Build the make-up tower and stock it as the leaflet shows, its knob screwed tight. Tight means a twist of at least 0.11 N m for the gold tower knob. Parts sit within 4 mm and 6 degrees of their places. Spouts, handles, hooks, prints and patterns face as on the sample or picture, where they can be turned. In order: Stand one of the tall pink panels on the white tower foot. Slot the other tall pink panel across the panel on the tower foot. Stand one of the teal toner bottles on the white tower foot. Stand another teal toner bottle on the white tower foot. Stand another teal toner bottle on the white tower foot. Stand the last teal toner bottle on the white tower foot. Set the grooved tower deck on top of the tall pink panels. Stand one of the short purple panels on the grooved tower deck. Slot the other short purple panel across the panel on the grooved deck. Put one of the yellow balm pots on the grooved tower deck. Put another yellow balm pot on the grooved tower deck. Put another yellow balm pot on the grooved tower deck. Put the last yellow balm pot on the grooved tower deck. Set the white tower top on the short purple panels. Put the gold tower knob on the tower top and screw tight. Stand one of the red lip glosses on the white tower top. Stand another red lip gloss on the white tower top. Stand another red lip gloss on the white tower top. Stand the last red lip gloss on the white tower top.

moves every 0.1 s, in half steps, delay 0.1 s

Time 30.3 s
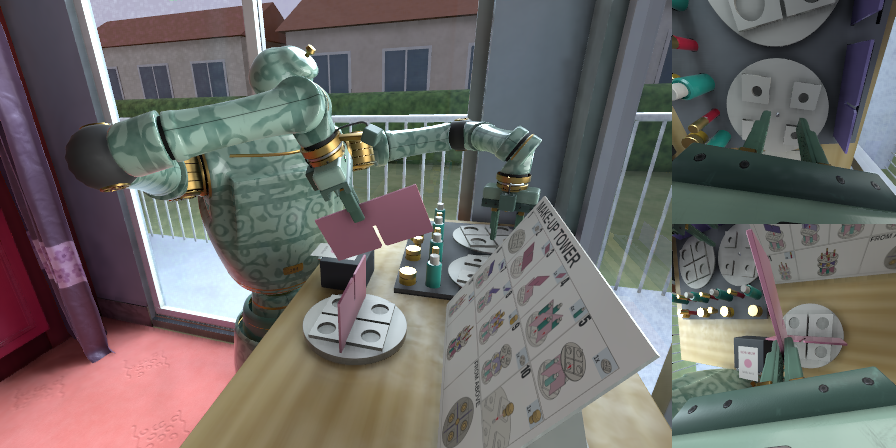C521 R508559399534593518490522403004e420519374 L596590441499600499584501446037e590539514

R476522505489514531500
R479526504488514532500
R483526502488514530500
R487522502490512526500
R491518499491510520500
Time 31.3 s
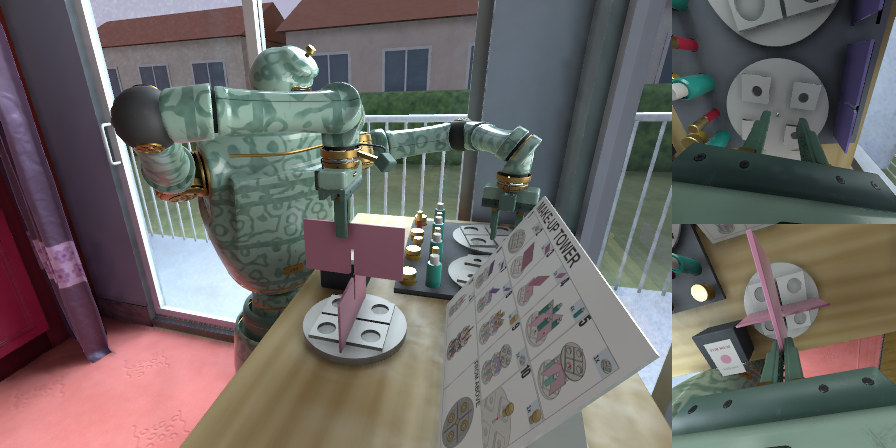C521 R502567399499600500469500405004e432511381 L596590441499600499584501446037e590539514

R499536502
R499556502501498498500
R499568502
R499572502
R500570500
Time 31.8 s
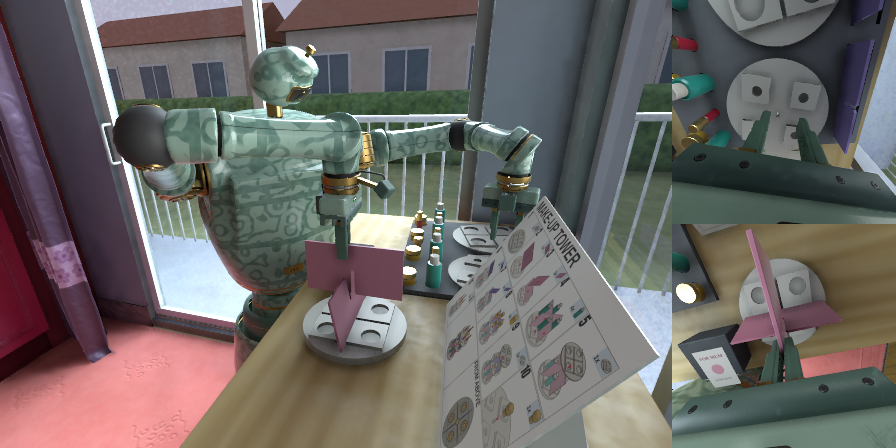C521 R502582400500600501470501405004e433520377 L596590441499600499584501446037e590539514

R499562502
R498576499
R506506494502500501500
R503506495500500500500
hold
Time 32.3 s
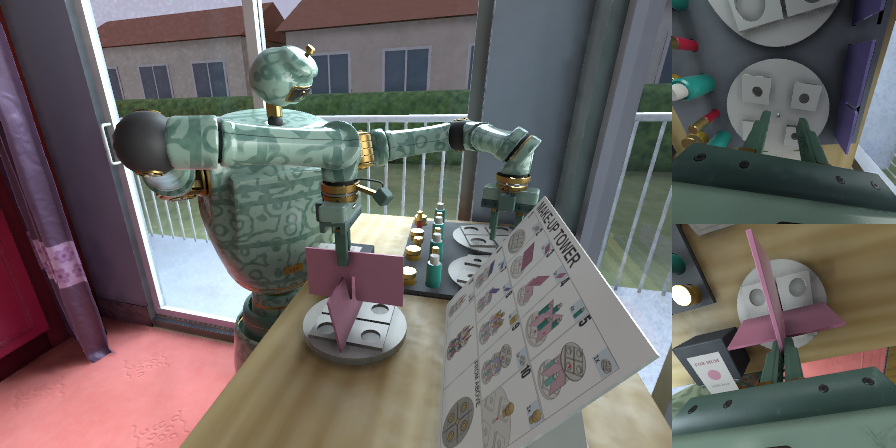C521 R503582399502600500470500405004e433520377 L597591440498600499584501446037e590540514

hold
hold
hold
R500504500 L500502500
R500502500
R500500500
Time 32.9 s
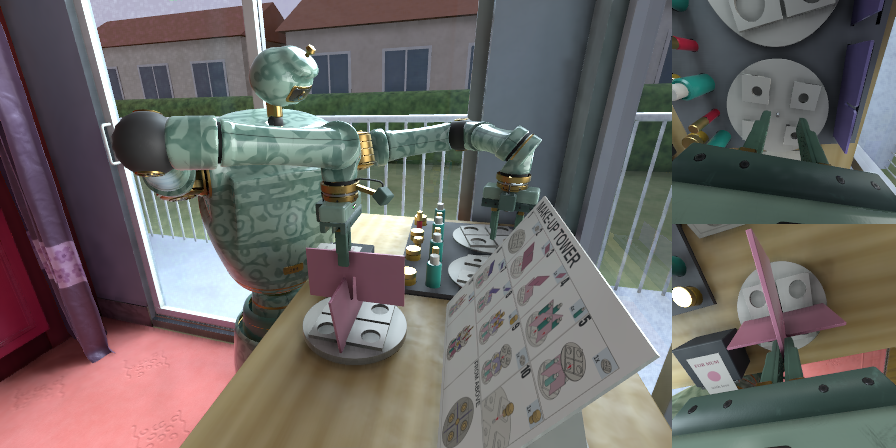C521 R502582399502600499470500405004e433519377 L596590441499600499584501446037e590539514

R499498502
R497494501
R495494501501500503500
R492496502
R491500504501500503500
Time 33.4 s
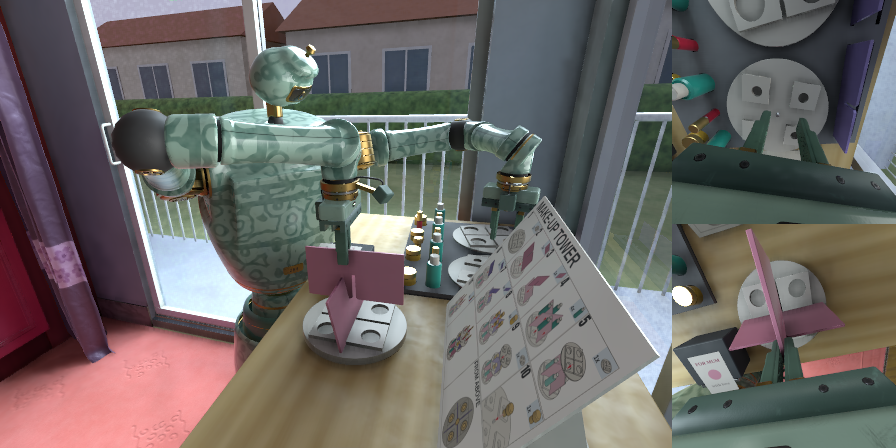C521 R502581399501600499470500405004e433519377 L596590441499600499584501446037e590539514

R491502504501500503500
R494502503502500501500
hold
hold
hold
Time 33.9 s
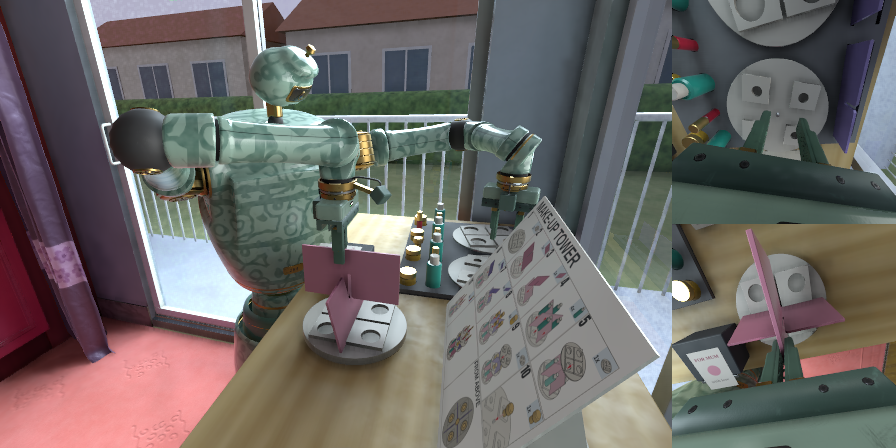C521 R500581400500600500470500405004e432519377 L596590441499600499584501446037e590539514

R496502502
R494506503
R496510502
R497512501
R500512500
R500510500
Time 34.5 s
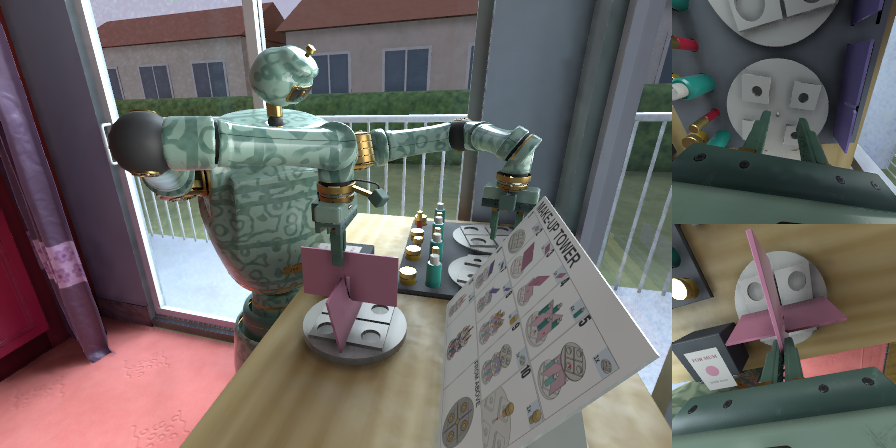C521 R499582400500600501470500405004e431520377 L596590441499600499584501446037e590539514

R503508499
R507508500
R508508498
R508506498
R505508499
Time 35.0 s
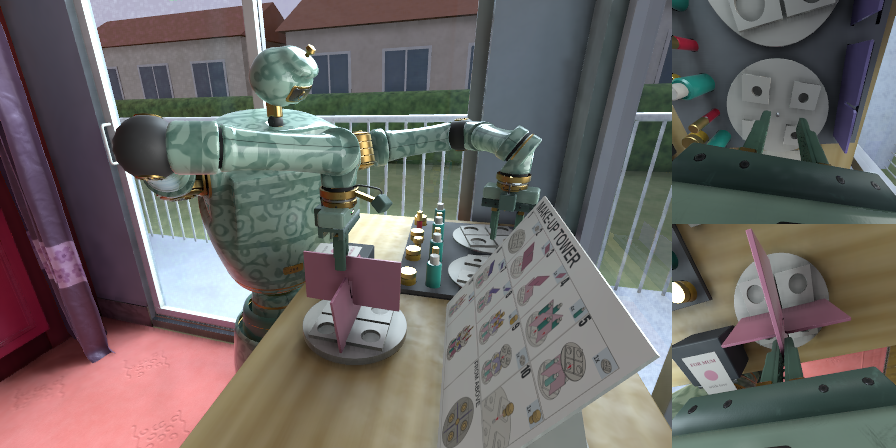C521 R501584400500600501470500405004e433521377 L596590441499600499584501446037e590539514

R502510501
R502508501
hold
hold
hold
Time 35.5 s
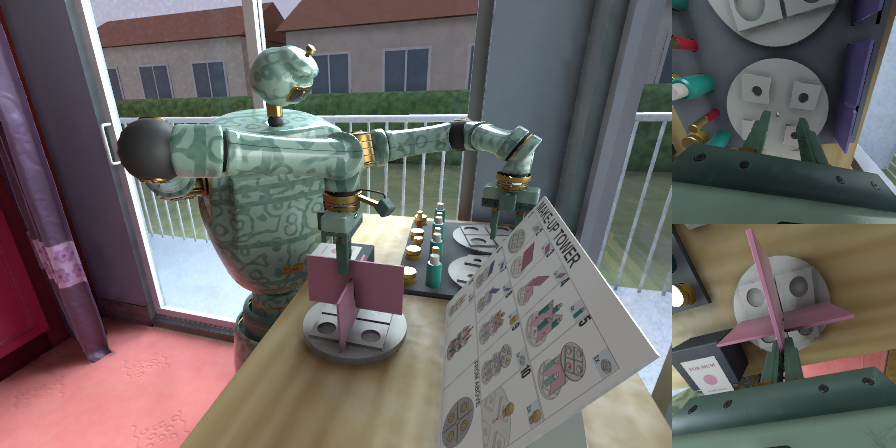C521 R502586400500600501470500405004e434522377 L596590441499600499584501446037e590539514

hold
hold
R497500501
hold
hold
R499500502
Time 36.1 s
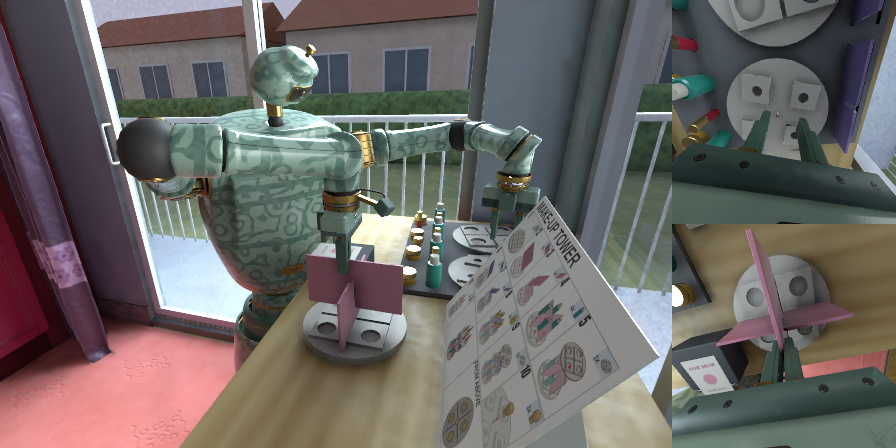C521 R502586400500600501470500405004e434522377 L596590441499600499584501446037e590539514

hold
R499502502
R499510502
R499522502
R499528502
R497528501
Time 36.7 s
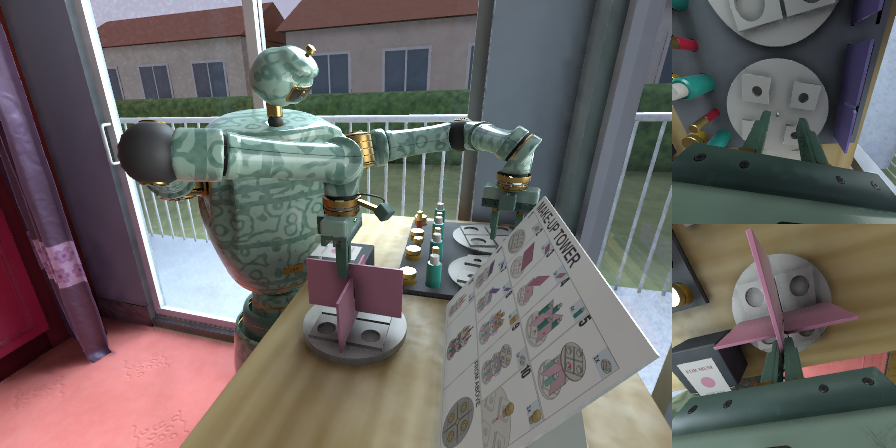C521 R502590400500600500470500405004e434524376 L596590441499600499584501446037e590539514

R497522501
R499518502
R499516502
R499514502
R497508501
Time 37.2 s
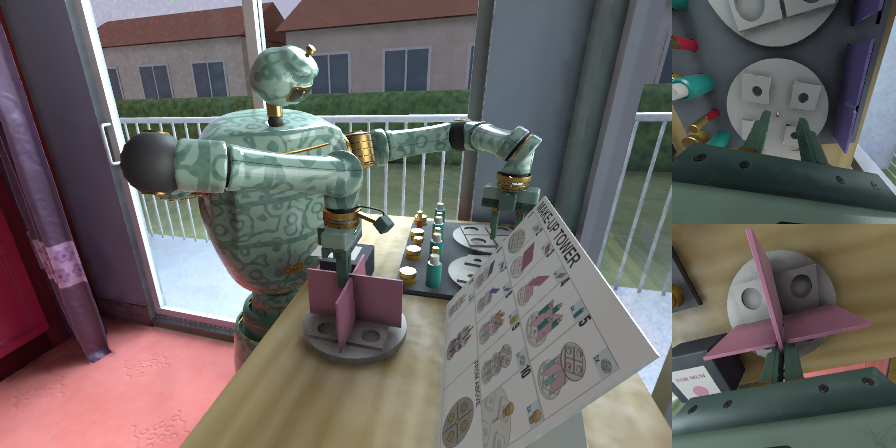C521 R502594400500600500470500405004e435526375 L596590441499600499584501446037e590539514

hold
R500502500
hold
R500502500500500500513
hold
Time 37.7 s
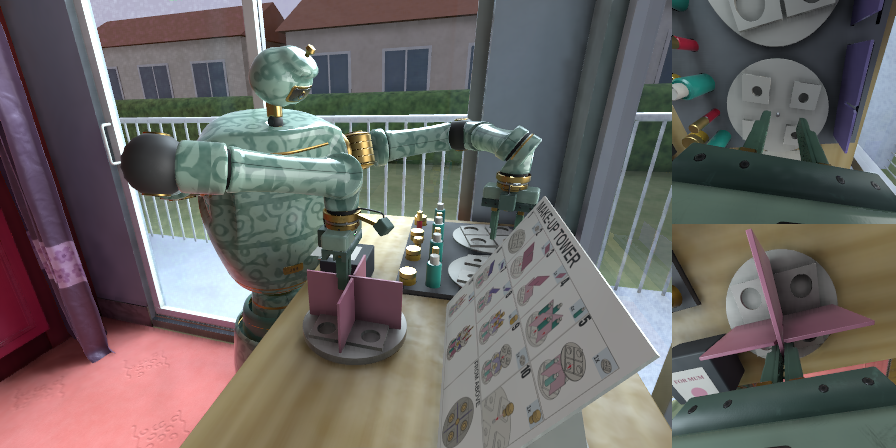C521 R502595400500600501470500405017e435527375 L596590441499600499584501446037e590539514

R499500502
R499490502
R497474501
R493452496
R485434489
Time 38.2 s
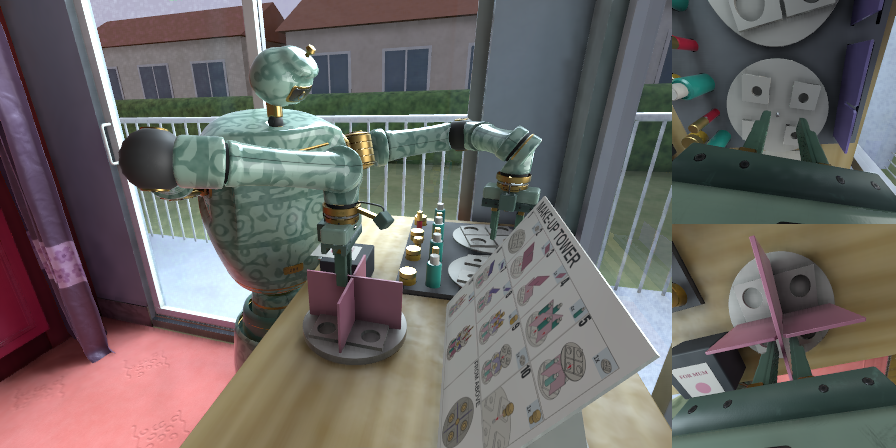C521 R501588399500600501470500405017e433523376 L596590441498600499584501446037e590539514

R462442469
R436466447
R420482435
R418488434
R419488433
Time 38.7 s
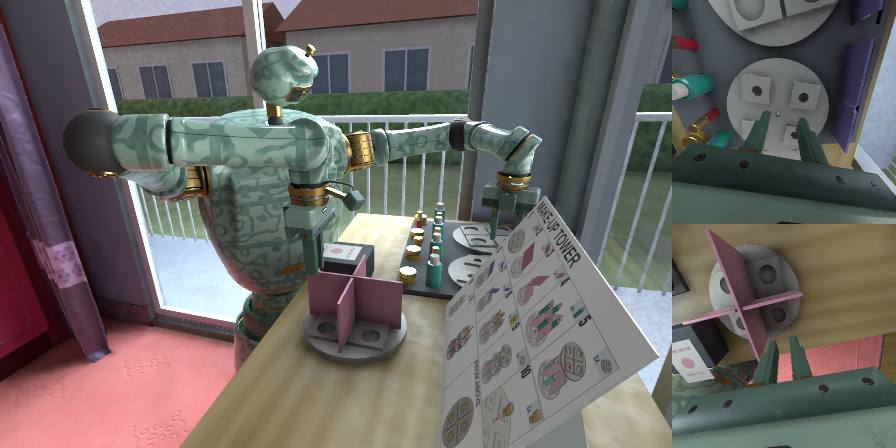C521 R485578385500600501470501405017e413518373 L596590440498600499584501446037e590539514

R419488433
R419488433
R419488433
R417488432
R417488432
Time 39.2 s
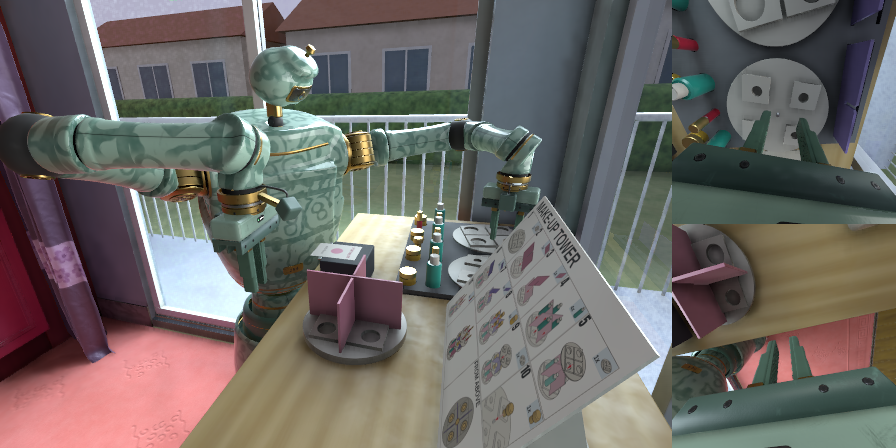C521 R465575368501600501470501405017e394519374 L596590441498600499584501446037e590539514

R419488433
R419488433
R419488433
R417490432e464494519
R419488433
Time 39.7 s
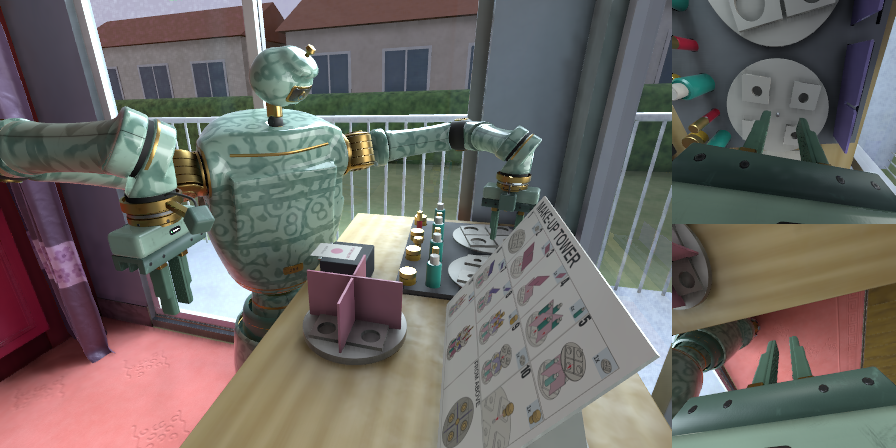C521 R440570347501600501470501405017e375520380 L596590441498600499584501446037e590539514

R424488436499500502500
R439492449
R460496465
R479498481
hold
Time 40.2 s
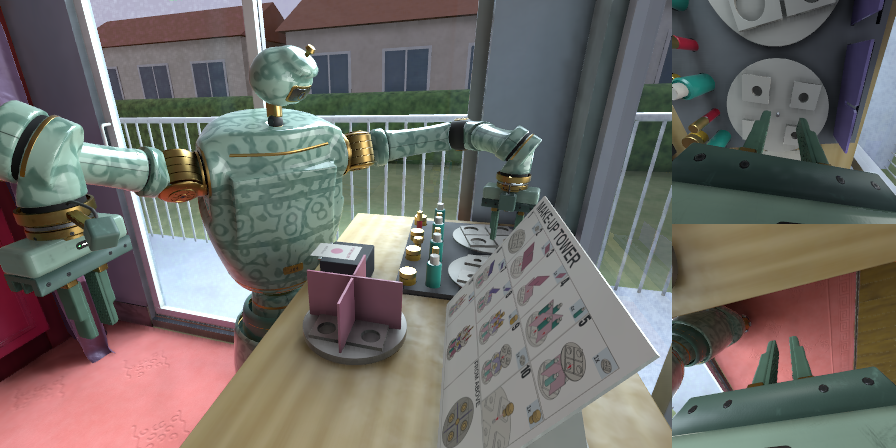C521 R426568336501600501470501405017e371521382 L596590441499600499584501446037e590539514

R498502499499500502500
hold
hold
B500497505
B501490516
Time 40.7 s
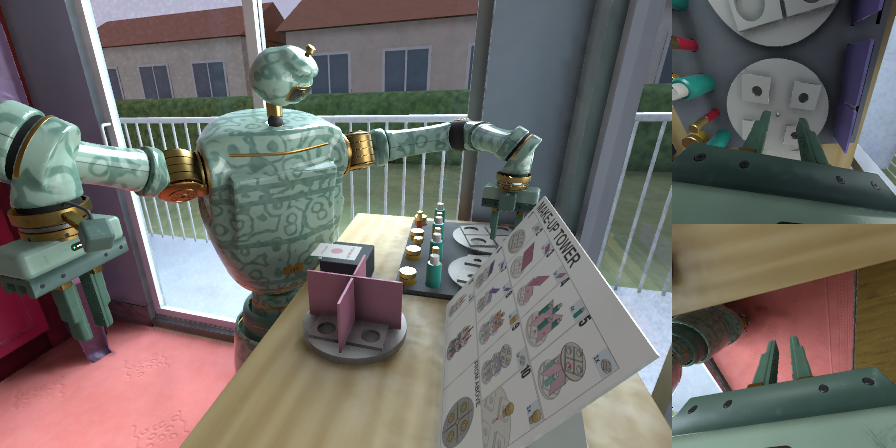C521 R427568335500600501471501404017e372520381 L596590441498600499584501446037e590539514

B502481530
B503474543
B504467554
B505462562
B506459568
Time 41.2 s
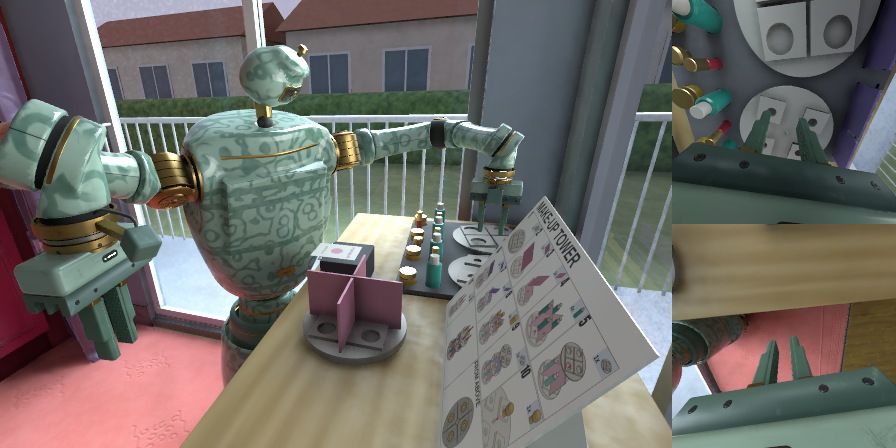C521 R444568324500600501488501401017e381520360 L592590459499600499593501462037e573539529

B506457571
B506456573
B506458571
B506461565
B505465558
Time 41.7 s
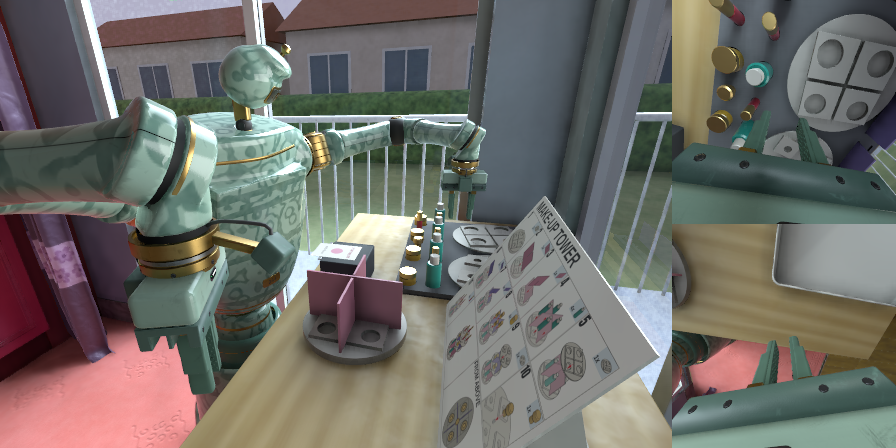C521 R473568314499600501515501401017e404520332 L580590483499600499599501488037e543539546

B504470549
B503477538
B502485525
B501493511
hold
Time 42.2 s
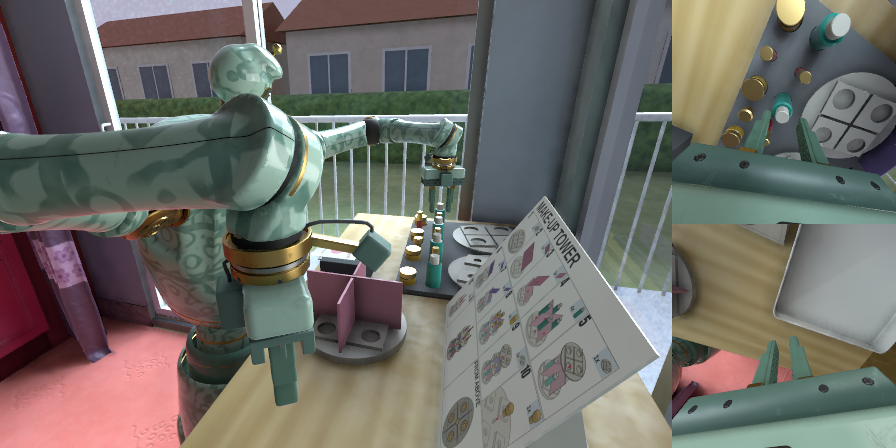C521 R488568312499600501527501404017e417520321 L573590493499600499600501501037e528539551

hold
R499500502
hold
hold
L499508497
L497518494
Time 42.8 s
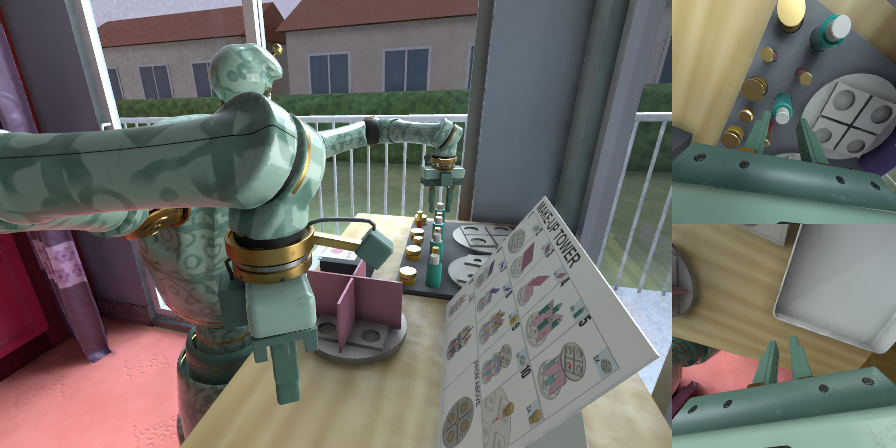C521 R488568312499600501527501404017e416520321 L573591493499600499600501501037e528539551

L497528494500502500500
L498534496
L498530499
L498522499
L498512499
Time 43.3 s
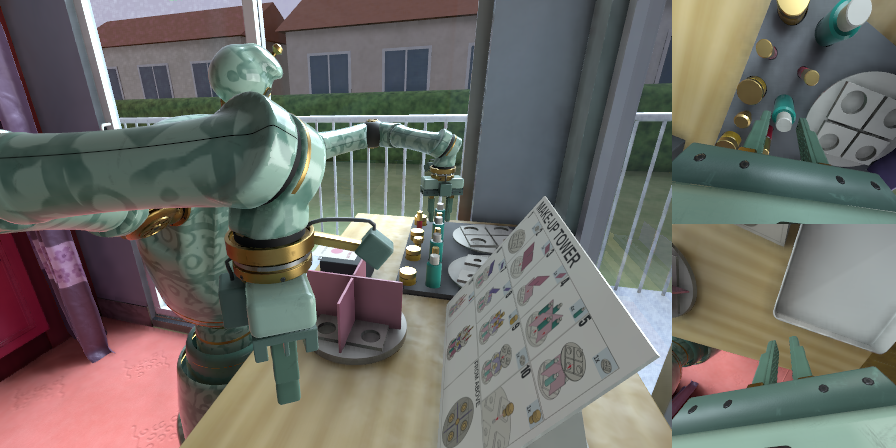C521 R488568312499600501527501404017e416520321 L572598492499600499600501500037e528542551

hold
hold
L499502502501500498482
hold
hold
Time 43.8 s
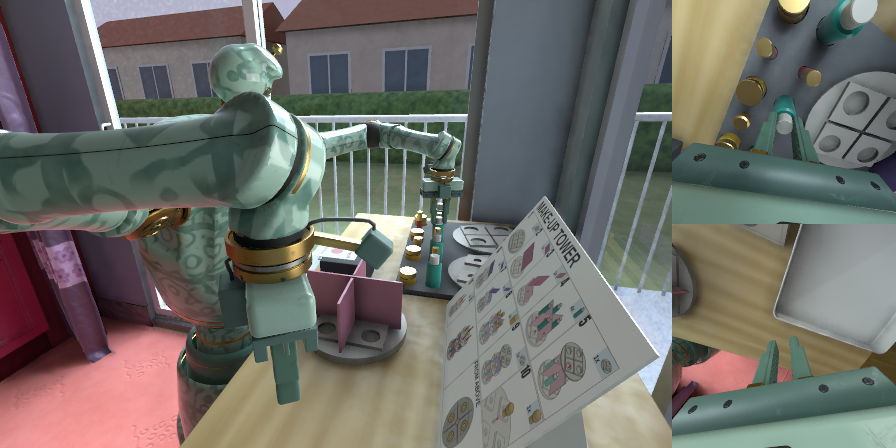C521 R488568312499600501527501404017e416520321 L572598492500600499600500500020e528542551

L500500500500500500497
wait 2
L500494500
L500478500
L497454498500506500500
L494430494500514500500
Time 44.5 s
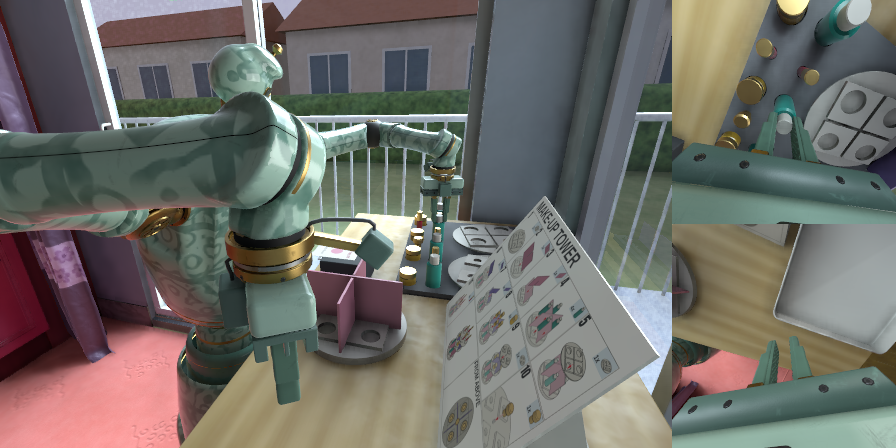C521 R488568312499600501527501404017e416520321 L572596492500600499600500500020e528541550

L487414483500522500500
L476408470500526500500
L461416455500526500500
L450432439499526502500
L442452425499526502500e514454460
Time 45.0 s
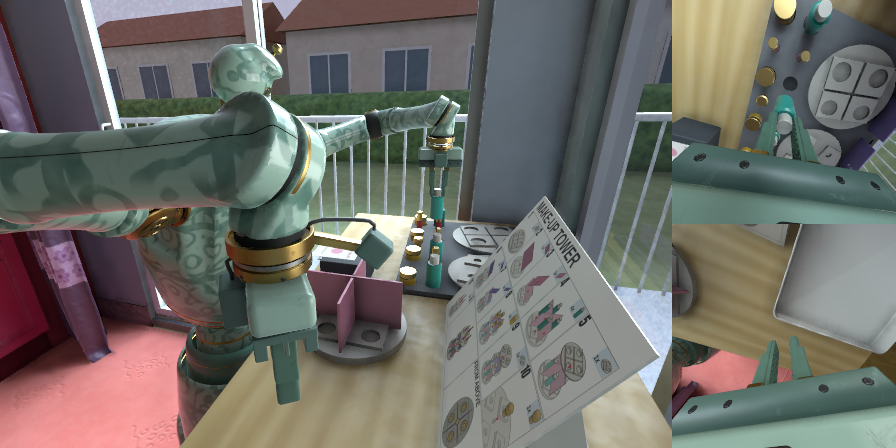C521 R488568312499600501527501404017e416520321 L565571484500600499597500477020e530531545

L437472417500526500500
L432486414500526500500
L432494414500526500500
L432498414499526502500
L430498413499528502500
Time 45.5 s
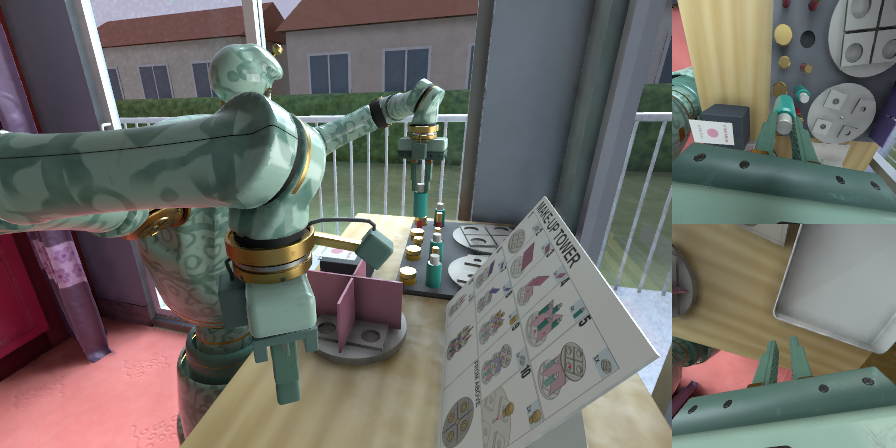C521 R488568312499600501527501404017e416520321 L547565461500600500589500454020e536522530

L430498413499528502500
L430500413499526502500
L431500412497526501500
L431498412497526501500
L431498412500526500500
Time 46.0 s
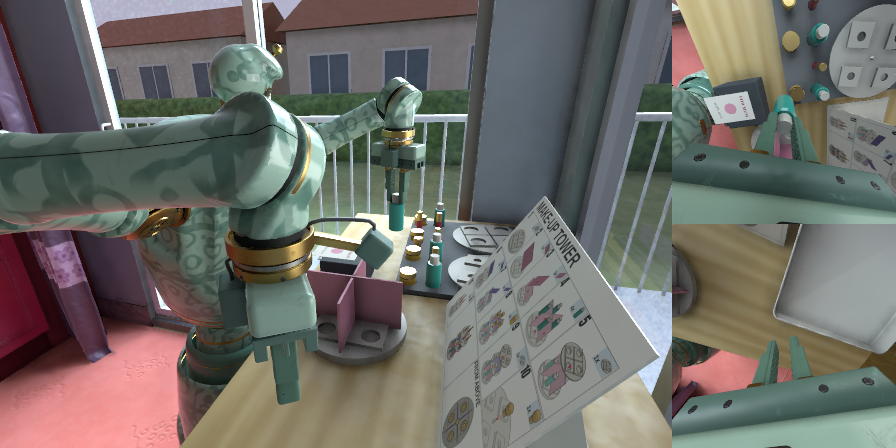C521 R488568312499600501527501404017e416520321 L528564438499600500574501433020e539516507

L431498412500526500500
L431500412497526501500
L432500414497528501500
L432498414497528501500
L431498412497526501500
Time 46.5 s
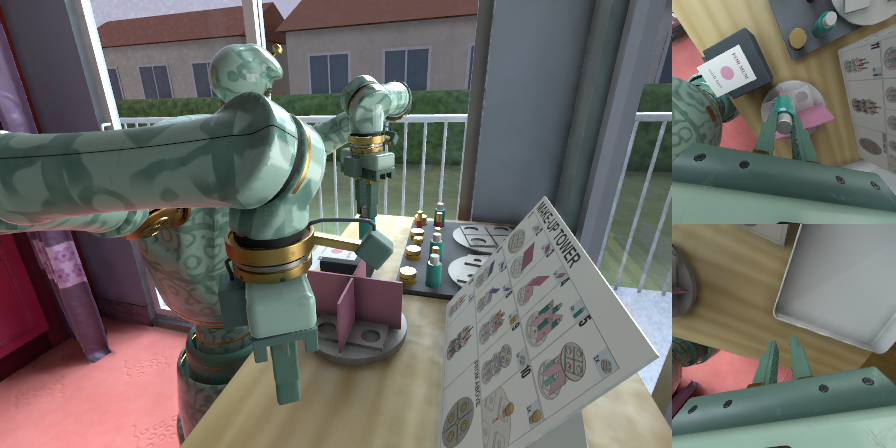C521 R488568312499600501527501404017e417520321 L509563414500600501554501416020e534514479

L431504412499526502500
L432514414499526502500
L444538429497526501500
L463574451497524501500
L482598476497518501500
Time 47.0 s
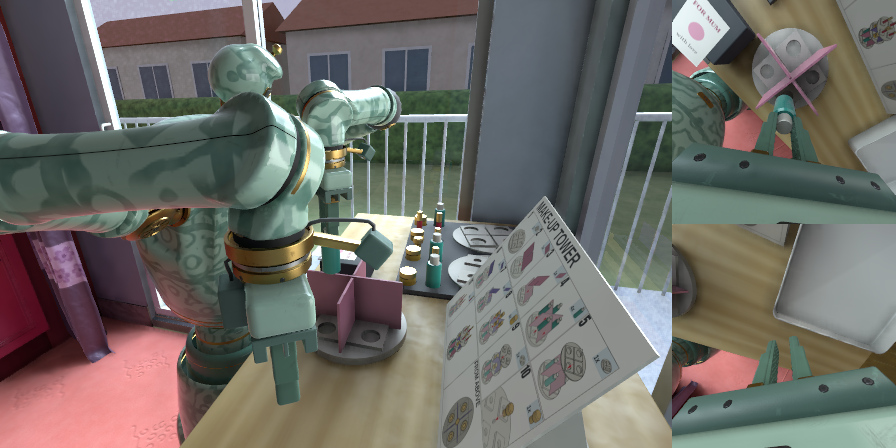C521 R488568312499600501527501404017e416520321 L492569393499600501532502405020e525521456

L493606492
L498592499
L499566502
L500538500
hold
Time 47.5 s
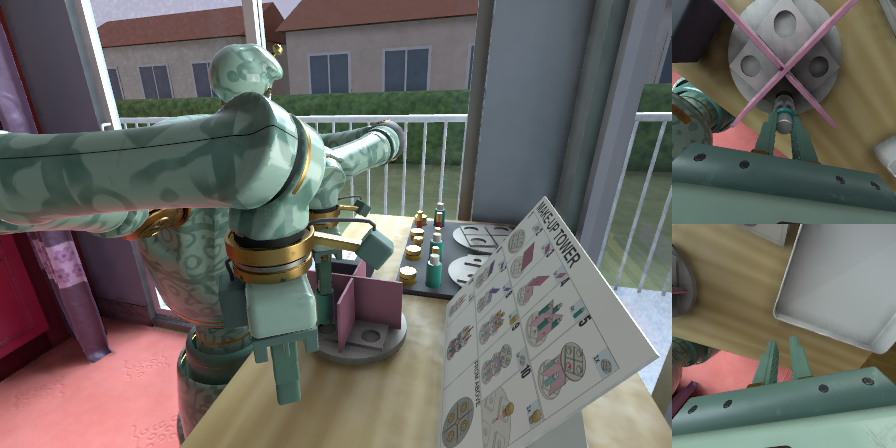C521 R488568312499600501527501404017e416520321 L491591391499600501526501404020e528535454

hold
hold
hold
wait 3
L501506503
L501512503
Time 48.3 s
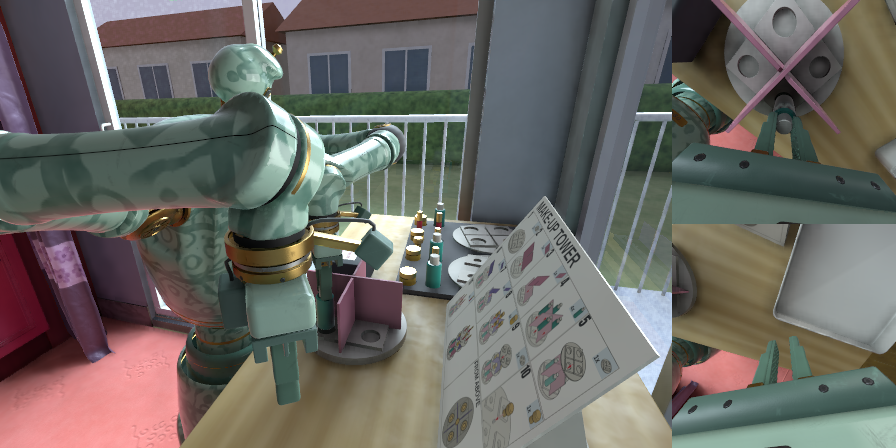C521 R488568312499600501527501404017e416520321 L491593391499600500527501404020e528535454

L501514503
L499514502
L499514502
L499512502
L500508500
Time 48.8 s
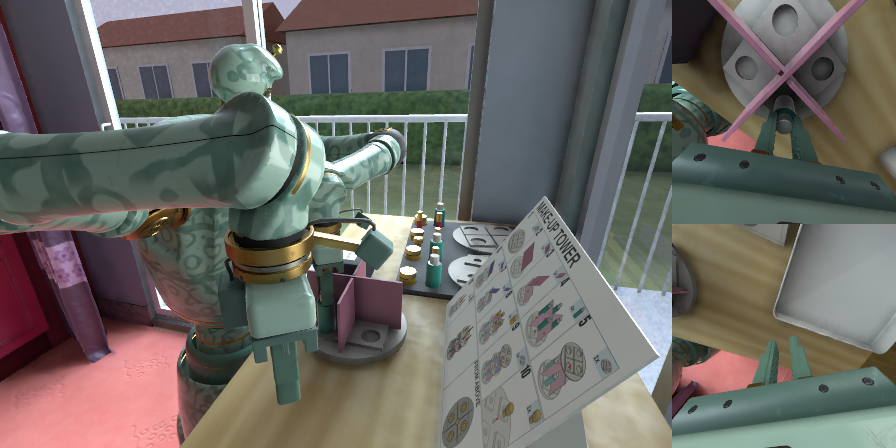C521 R488568312499600501527501404017e416520321 L492596391499600500526501404020e528538454

hold
L497502501
hold
L499502502500502500500
hold
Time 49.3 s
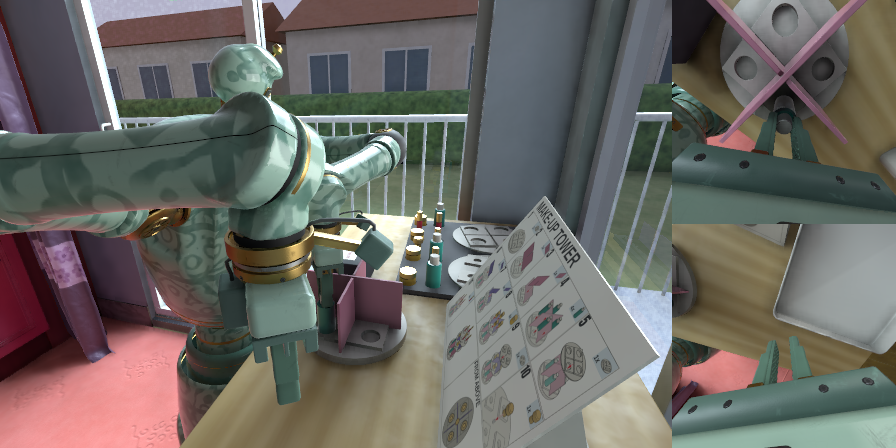C521 R488568312499600501527501404017e416520321 L491596391499600500526501403020e528538454

L499502502500500500513
hold
hold
hold
L500494500
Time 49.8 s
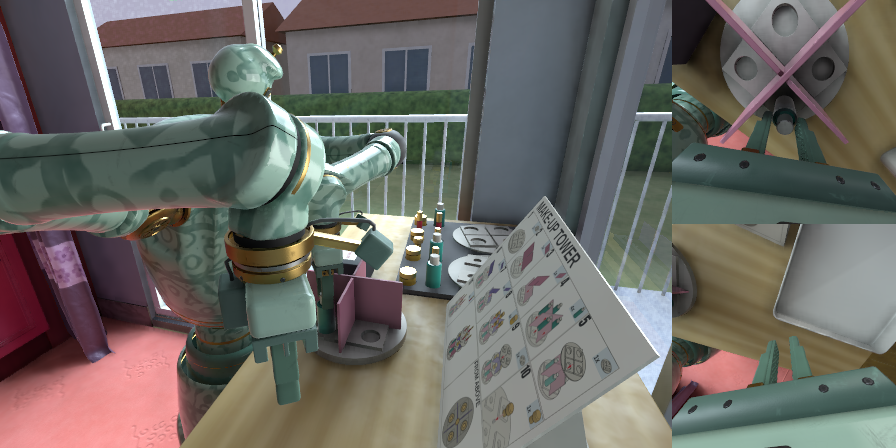C521 R488568312499600501527501404017e416520321 L491596391499600501526501403033e528538454

L500480500
L502458501
L506432506
L524432518500502500504
L552452537500504500500
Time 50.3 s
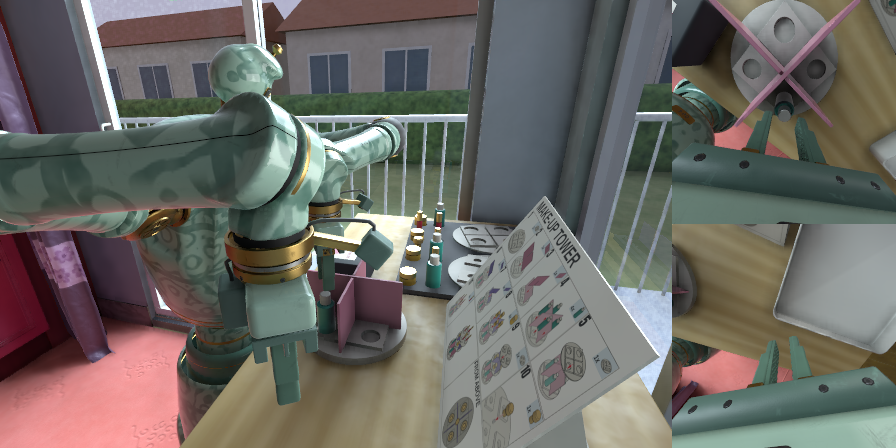C521 R488568312499600501527501404017e416520321 L494583393499600500525500403037e529529457

L577478551500504500500
L584502558
L586518559500504500500
L586522559
L586522559503504499500
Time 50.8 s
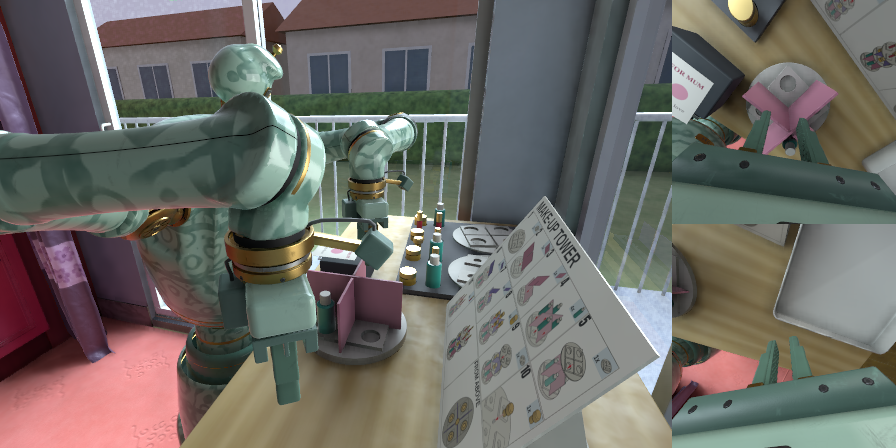C521 R488568312499600501527501404017e416520321 L514582406499600499522500402037e538531473

L586520559
L586520559501502498500
L588520560501504498500
L584522558500504500500e511532562
L584522555500504500500e507530557
